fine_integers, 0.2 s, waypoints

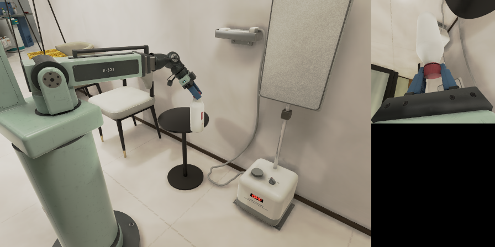R 611 -267 785, 29 -52 -80, 87 49 0, 37. Camera -287 -874 1231, 69 53 -49, 60 -80 -3
61140,-26732,78470,12869,22078,-4303,3737

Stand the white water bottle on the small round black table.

64281,-22082,78942,10913,22918,-3655,35
